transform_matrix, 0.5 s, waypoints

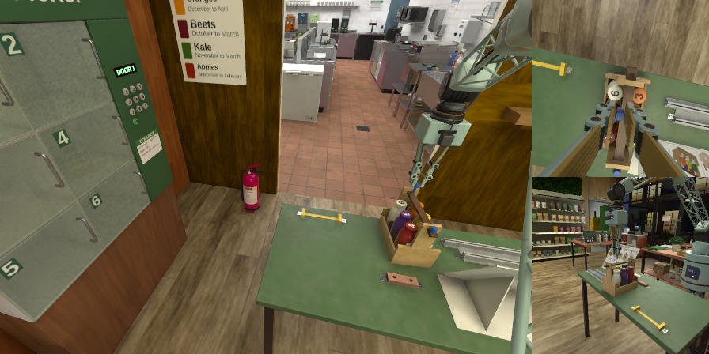R 908 -150 292, -2 1 -100, 9 -100 -1, 16. Base. Camera 66 231 814, 79 20 -57, 24 -97 0
matrix: 0.996 0.088 -0.022 0.908 0.088 -0.996 0.006 -0.150 -0.021 -0.008 -1.000 0.292; gripper: 0.016
base: 0.000 0.000 0.000

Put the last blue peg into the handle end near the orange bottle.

matrix: 0.996 0.087 0.000 0.979 0.087 -0.996 0.003 -0.160 0.000 -0.003 -1.000 0.297; gripper: 0.000
